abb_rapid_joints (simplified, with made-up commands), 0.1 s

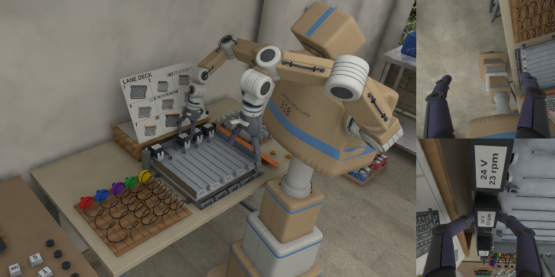R joints -16 85 -16 106 -44 -12 -6, 282 -501 89, 26 7 -96, -25 97 0, 34, tips 0 -25 144, 0 26 145. L joints 136 2 -118 82 -73 49 -105, 393 114 430, 0 0 -100, 0 -100 0, 126, tips 0 75 146, 0 -74 147. Torso joints 659. Base. Camera 995 872 1105, -44 -71 -55, -88 47 9
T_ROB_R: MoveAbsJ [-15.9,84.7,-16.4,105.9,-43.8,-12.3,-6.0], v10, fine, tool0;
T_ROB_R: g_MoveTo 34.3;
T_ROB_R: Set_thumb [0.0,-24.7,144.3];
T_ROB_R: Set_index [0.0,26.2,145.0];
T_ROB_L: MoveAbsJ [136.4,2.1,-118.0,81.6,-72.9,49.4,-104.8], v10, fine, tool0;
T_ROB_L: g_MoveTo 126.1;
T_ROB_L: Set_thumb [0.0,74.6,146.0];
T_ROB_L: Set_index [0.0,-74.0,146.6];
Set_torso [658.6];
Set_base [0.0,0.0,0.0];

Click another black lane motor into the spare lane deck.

T_ROB_R: MoveAbsJ [-15.5,85.1,-16.4,106.6,-44.7,-12.3,-5.0], v30, fine, tool0;
T_ROB_R: g_MoveTo 19.8;
T_ROB_R: Set_thumb [0.0,11.1,126.5];
T_ROB_R: Set_index [0.0,-25.3,114.0];
T_ROB_L: MoveAbsJ [136.6,2.0,-118.1,81.5,-73.0,49.6,-104.9], v20, fine, tool0;
Set_base [0.1,0.0,0.0];
